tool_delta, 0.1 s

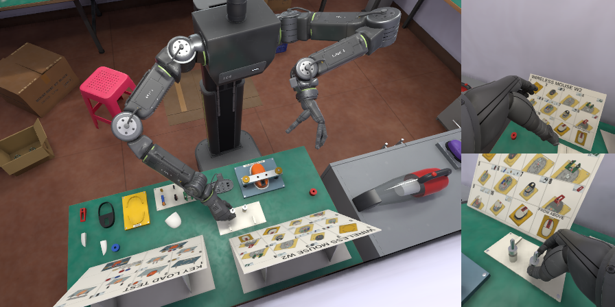R 11 985 311, 46 87 19, 40 -1 -92, 10, tips 13 23 104, 13 55 106, 5 36 62, -9 34 56, -18 33 50. L 223 657 436, -42 66 -62, -81 5 59, 81, tips 13 10 103, 18 -89 104, 3 -89 105, -11 -90 102, -24 -88 86. Base. Camera 1028, 0 87 50, 100 0 0

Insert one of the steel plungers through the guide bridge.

R500500500500500500494t499504500i500494500m500501500r500499499l500500499 L500500500 B500500500
